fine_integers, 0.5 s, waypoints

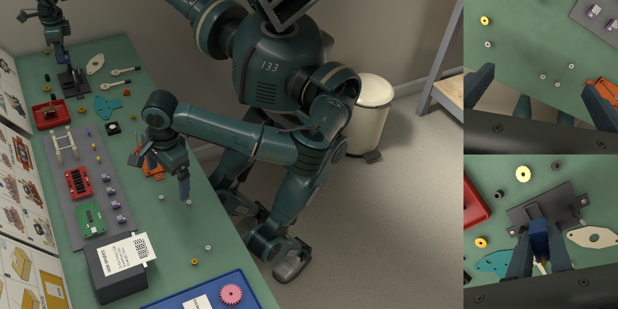R 431 -532 938, 1 -1 -100, -48 -88 1, 19. L 507 134 991, 0 0 -100, 0 -100 0, 110. Base. Camera 899 772 1839, -47 -51 -72, -75 66 2
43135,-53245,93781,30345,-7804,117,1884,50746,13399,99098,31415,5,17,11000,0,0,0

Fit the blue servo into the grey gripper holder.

43570,-52218,87097,31051,-4683,78,906,50761,13402,99067,31416,10,9,11000,3,0,0
